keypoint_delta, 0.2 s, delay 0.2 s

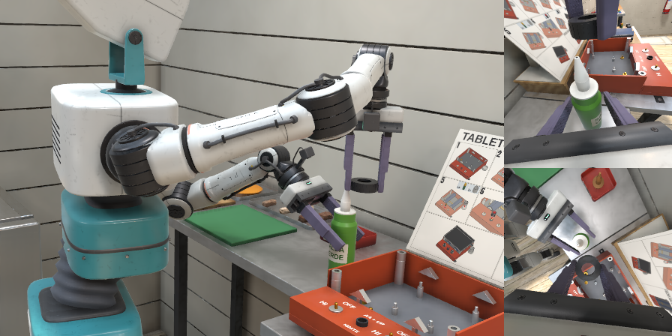R 247 336 1251, 0 100 0, 100 0 -9, 56. L 230 472 1293, 65 57 -51, -62 0 -78, 76. Base. Camera 572, 1 24 97, 100 -4 0

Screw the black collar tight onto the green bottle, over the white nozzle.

R473503547517499535481499468 L502550499521485513491485476 B500500500
